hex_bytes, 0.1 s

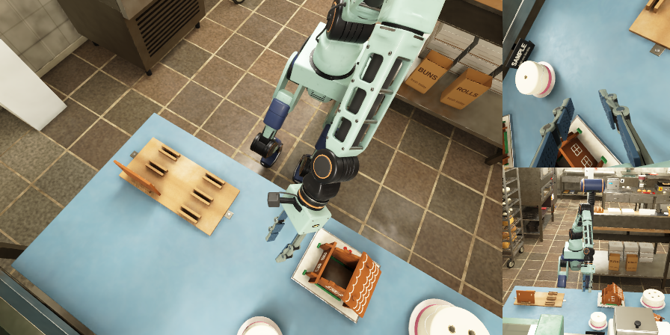R 103 689 76, -28 86 -43, -36 32 88, 48. Base. Camera 819, 5 92 39, 100 -5 0

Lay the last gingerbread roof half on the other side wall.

8B687D84773F86983FA60800800800
